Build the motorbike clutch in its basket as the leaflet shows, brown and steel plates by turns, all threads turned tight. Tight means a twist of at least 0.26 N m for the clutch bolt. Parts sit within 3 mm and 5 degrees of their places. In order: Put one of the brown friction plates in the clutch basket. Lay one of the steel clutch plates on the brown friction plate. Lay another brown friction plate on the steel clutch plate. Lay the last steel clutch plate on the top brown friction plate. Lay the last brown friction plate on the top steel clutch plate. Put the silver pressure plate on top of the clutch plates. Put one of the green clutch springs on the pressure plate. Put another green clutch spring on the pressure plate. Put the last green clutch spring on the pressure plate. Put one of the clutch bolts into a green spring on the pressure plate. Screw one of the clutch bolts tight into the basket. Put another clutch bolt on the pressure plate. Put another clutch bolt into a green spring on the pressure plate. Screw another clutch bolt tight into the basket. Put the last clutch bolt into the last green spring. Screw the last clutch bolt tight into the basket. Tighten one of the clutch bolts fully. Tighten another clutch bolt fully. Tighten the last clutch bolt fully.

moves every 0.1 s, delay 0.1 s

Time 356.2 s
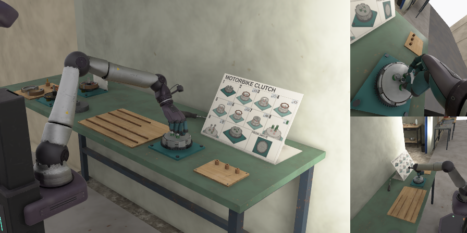C521 R503679668499600500573501432003t517534605i519560608m507545562r490542556l478542551e407599651

R500501500501432499500
R500501500501438499500
R501500500501444499500i500499500
R501500499501450499500
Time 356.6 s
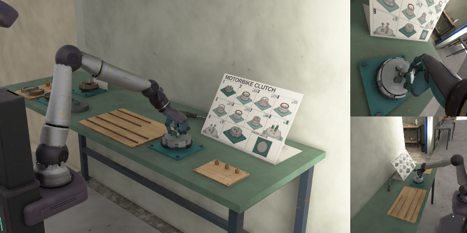C521 R503679668499600500600501500004t517534605i519562608m507545563r490542556l478542551e405589632

R502499499501454499500t500499500
R502499499501455499500i500498499
R502500499501455499500
R501499500501454500500i500498499
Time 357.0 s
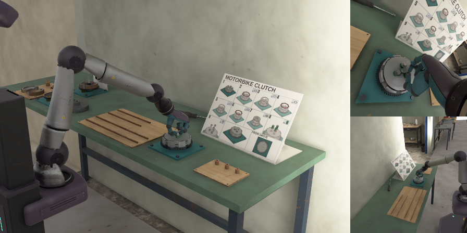C521 R503679668499600499586501551004t517534605i519561608m507545563r490542556l478542551e411587618

R501499501501451500500i501498499
R501499501502442501500i501497499
R501499502502434501500
R500500502502428501500
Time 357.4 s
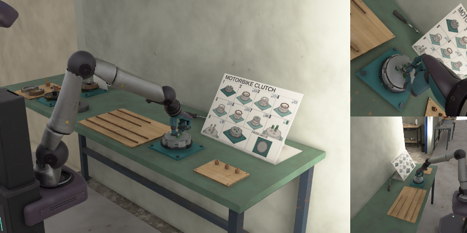C521 R504679668500600498545502589004t517533605i519560608m507545563r490542556l478542551e421589609

R497502503502425501500
R498503501501424501500
R499501500501424501500i500502501
R499502500500424501500
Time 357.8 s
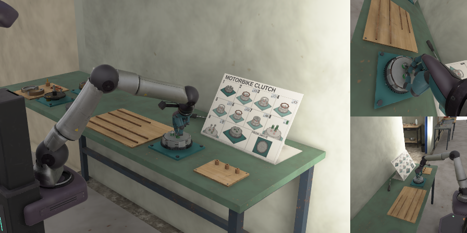C521 R504679670501600500465501594003t517533605i520558607m507545563r490542556l478542551e441599604

R499503500500432501500t500499501i499496501m500499511r500498510l501497508
R498504498499453502500
hold
Rt500501500i500501500
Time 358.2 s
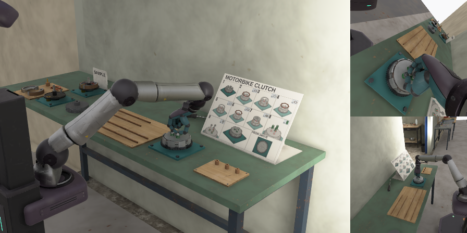C521 R503679670500600501413500550002t517532606i519556608m507543573r490540565l479539558e456614611

R500503498t500504499i500498499m500500499r499500500l500501500
R500503499499499500500t501505498i501496498m500500497r500500497l500501498
R500502499t501505498i501495498
Rt501505498i501494497m500500497r500500497l501500497
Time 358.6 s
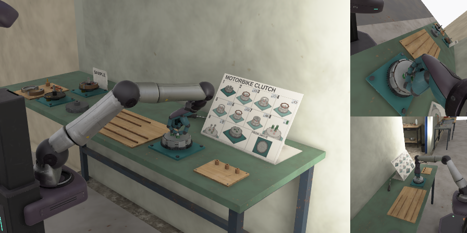C521 R503679670500600500411500546000t518535606i519556607m507544572r490540564l479539558e457616612

R500502498499507500500t500506498m500500497r500500497l501501498
R501502498499528500500i501493497m500500497l501501498
R501502498500551500500t501507497m500500497r500500497l500500498
R502503498500567500500i502492495m500500497l500500498
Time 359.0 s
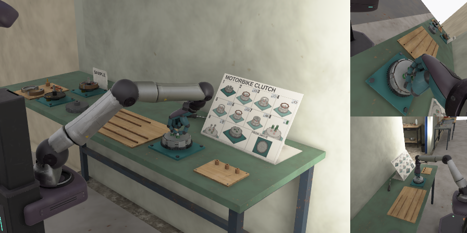C521 R503679670500600500418500558000t516535606i519555608m507544569r490540561l479540555e456614611

R502504498500575500500t502508495i502491494m500500497r500501497l500500498
R501504497500577501500
R500503496500577500500t501509496m500500497r500501498l500501498
R499504496500577500500
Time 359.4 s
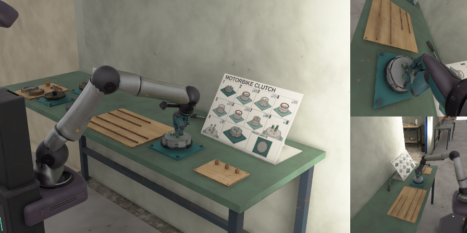C521 R504679669500600500484500599000t518535606i519555607m507544565r490541558l479540553e442600603

R498504496500574500500
R499505496500567500500i501492495m500501499r500501499l500501499
R499505497500558500500
R498505498500552500500
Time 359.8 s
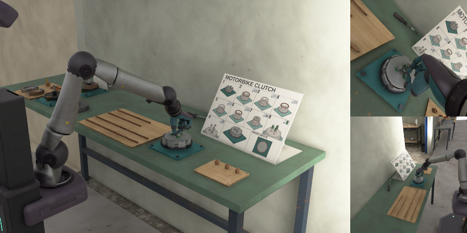C521 R504679669500600499559501581000t517535606i519556607m507544563r490542557l478542551e422589607

R498504498501548500500
R498504499501546500500
R498504499501545500500
R497504499500548500500
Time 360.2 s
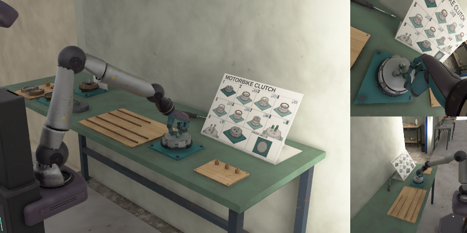C521 R504679668500600500591500540000t517535605i520556607m507545563r490542556l478542551e411586618

R497504499500552500500
R497504500499557500500
R498504500499564499500
R498503500499570499500
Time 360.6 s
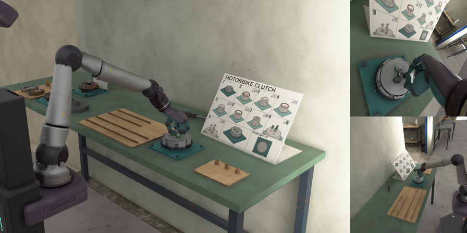C521 R503679668499600501599501485000t517535605i519556607m507545563r490542556l478542551e405588631

R497503501499574499500
R497503501499576499500
R498503502499576499500
R498504503499572500500
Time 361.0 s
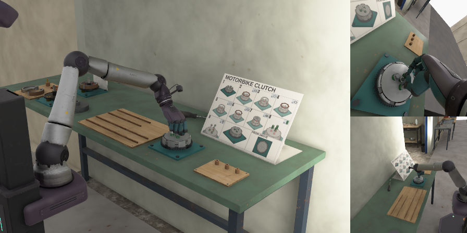C521 R503679668500600501558501418000t517535605i519556608m507545563r490542556l478542551e407598651

R498504503499552500500
R499504502500530500500
hold
hold
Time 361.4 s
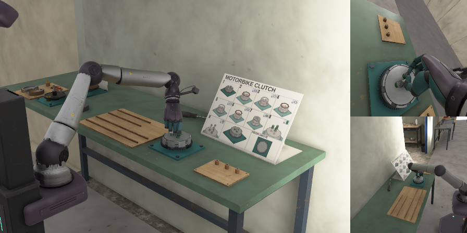C521 R502679668500600500506500400000t517536605i519556608m507545563r490542556l478542551e417611662

Rt503507497r499501499
hold
Rt501504499i500495498
Rt499500500i500499500r501499501
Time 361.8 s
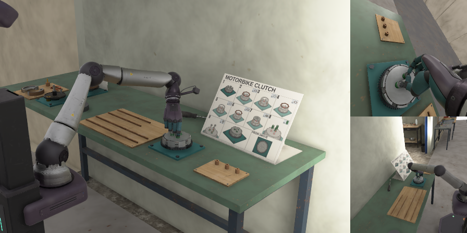C521 R502679668500600500505500400000t518535605i519556608m507545563r490543556l478542551e418611662

Rt499498500i500502500
Rt500497500i501503500
Rt500497501i500502500
Rt501500500
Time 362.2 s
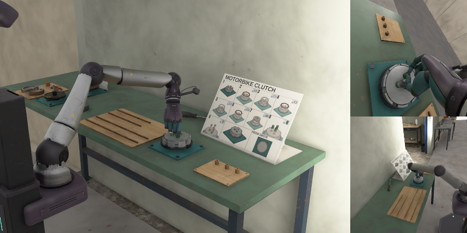C521 R502680668500600500505500400003t517533605i520558607m507545563r491542557l478542551e418612662

R500501500500488500500t500501500i499501501
R500500499500466500500
R500499499500445500500i500502502
R500499498500432500500
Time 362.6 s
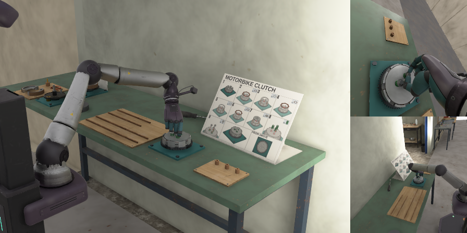C521 R503679668500600500524500403003t517534605i519559607m507545563r491542557l478542551e416609661

R501500498500427500500
R501501499500425500500
R500501499500427499500
R500501500501432499500
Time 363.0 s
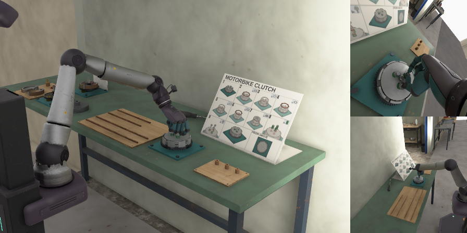C521 R503679668499600500586501450004t517534605i519560608m507545563r491542557l478542551e405595646

R500501500501438499500
R501500500501445499500i500498499
R501501499501450499500
R501501499501454499500
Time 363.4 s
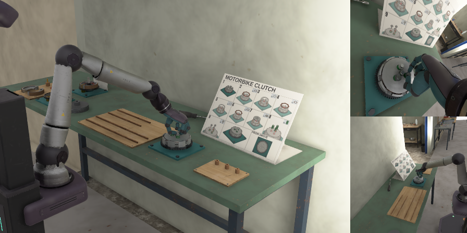C521 R503680668499600499599502516004t517534605i519561609m507545563r491542557l478542551e406588628

R501501499501463499500t500504501i499499499m499499512r499498509l501497509
R501500499501477499500
R501500499501489499500t500499501
Rt501501499i501495498m500500502l500500501
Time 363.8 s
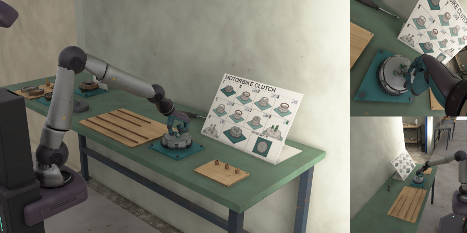C521 R503679668500600499585500552001t517536606i518561608m506543573r490540565l479539559e412587617

R500502499501507500500t501502498i501494497m500500497r500501498l500500498
R499502499501521501500t501504498i501494497r500500497
R498502499500533501500t500505498i501494497m500500497l501500497
R498502499500543501500i501493497m500500497r500500497
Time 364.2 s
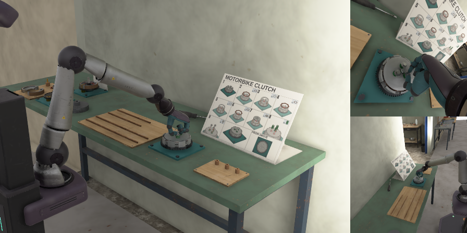C521 R504680668500600500590500544002t518535605i518560608m506543571r490540563l479539558e411586618

R498502499500548500500t500506498m500500497r500500497l501501497
R498502499500553499500t501506497i501492496m500500497
R498502499499557499500t501507497i502491496m500500497r500501497l500501498
R498501499499553499500i502490495m500500497l500501498
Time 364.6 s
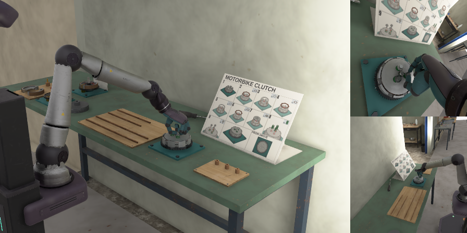C521 R503680668499600501600501493001t517536605i518561608m506543568r490540560l479540554e405588630

R498501500499537499500
Rm500501498r500501498l500501498
hold
hold
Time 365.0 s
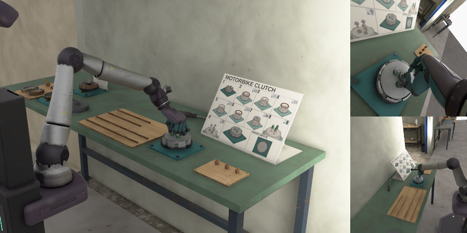C521 R503680668500600500589500455002t517536605i518560608m506544565r490541558l478541552e403593643

R499501500500501500500m500501498r500501499l500501499
hold
hold
Rt501506497i501491495r500501499
Rt500503499i500496498
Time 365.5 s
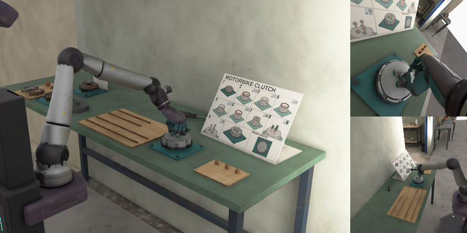C521 R503680668500600500589500454002t517536605i518561608m506545562r490542556l478542551e403593643

R499501500500499500500t500499500i500501500r500499500
R500501500500483500500r500499501
R501500499500462501500
R501499499500448501500
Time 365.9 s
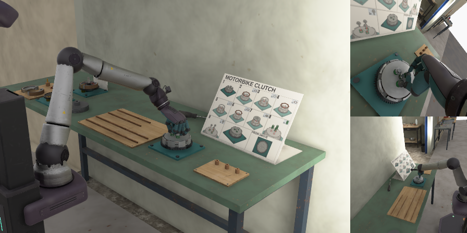C521 R503680668500600500592500462003t517535605i518562608m506545562r490542556l478542551e403593642

R501499498500446500500
R501499499501448499500
R501500499501452499500i500499500
R501499499501454499500
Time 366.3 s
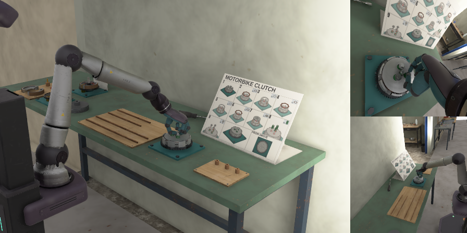C521 R503680668499600499598501520004t517535605i518562608m506545562r490542557l478542551e406587627

R502500500501455499500
R502500500501454499500
R501500501501451500500i501499500
R501499501502448500500
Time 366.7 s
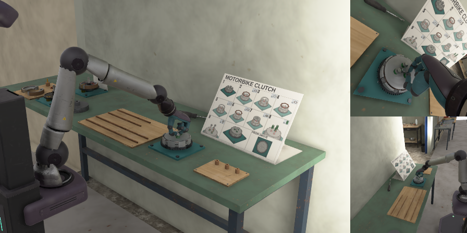C521 R503680668500600499576501565004t517535605i518561608m506545562r490542557l478542551e414587615

R501499501502442500500
R501499501502436500500t500501500
R499500503502432501500i500499499
R496502504501429501500
